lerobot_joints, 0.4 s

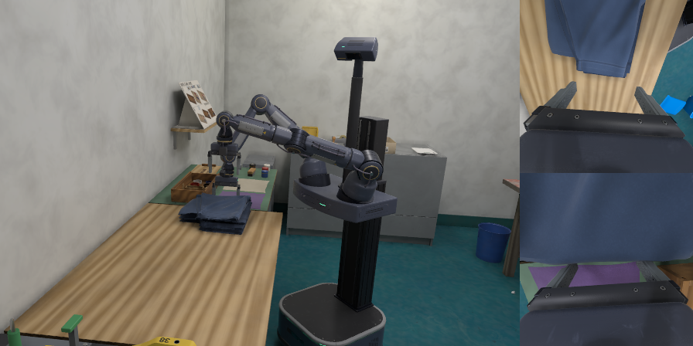R joints 26 41 1 99 -15 29 -66, 470 -344 39, 13 16 -98, 78 -62 0, 110. L joints -32 82 44 6 -60 105 -95, 599 -119 263, 0 0 -100, -79 62 0, 110. Torso joints 554. Base. Camera 1374 1364 716, -52 -81 -26, -84 53 4
{"right_j1.pos": 25.9, "right_j2.pos": 40.6, "right_j3.pos": 0.6, "right_j4.pos": 99.4, "right_j5.pos": -14.6, "right_j6.pos": 29.4, "right_j7.pos": -66.4, "right_grip.pos": 100, "left_j1.pos": -32.2, "left_j2.pos": 82.4, "left_j3.pos": 43.6, "left_j4.pos": 5.9, "left_j5.pos": -59.9, "left_j6.pos": 104.6, "left_j7.pos": -94.6, "left_grip.pos": 100, "t1.pos": 553.6, "forward.pos": 0.0, "left.pos": 0.0, "turn_left.pos": 0.0}

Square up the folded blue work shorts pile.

{"right_j1.pos": 24.3, "right_j2.pos": 41.4, "right_j3.pos": 0.4, "right_j4.pos": 98.6, "right_j5.pos": -14.6, "right_j6.pos": 29.6, "right_j7.pos": -65.1, "right_grip.pos": 100, "left_j1.pos": -32.2, "left_j2.pos": 82.4, "left_j3.pos": 43.6, "left_j4.pos": 5.9, "left_j5.pos": -59.9, "left_j6.pos": 104.6, "left_j7.pos": -94.7, "left_grip.pos": 100, "t1.pos": 553.5, "forward.pos": -0.1, "left.pos": 0.0, "turn_left.pos": 0.0}
